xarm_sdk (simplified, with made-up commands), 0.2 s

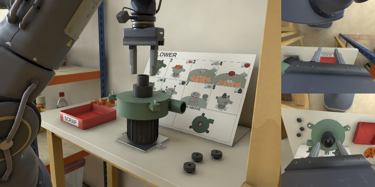R 472 -112 220, 0 0 -100, -20 98 0, 54. L 255 163 180, 0 0 -100, 0 100 0, 42. Base. Camera -8 -564 304, 70 68 -23, 69 -72 0
right.set_servo_cartesian([472.4, -112.2, 220.3, -179.9, 0.0, -168.3])
right.set_gripper_position(421)
left.set_servo_cartesian([254.6, 162.7, 180.1, 179.9, 0.2, -180.0])
left.set_gripper_position(326)
base.move(0.0, 0.0, 0.0)

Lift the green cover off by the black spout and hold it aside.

right.set_servo_cartesian([472.7, -112.8, 203.6, -179.9, 0.1, -168.2])
left.set_servo_cartesian([254.7, 162.7, 180.2, 179.9, 0.2, -180.0])
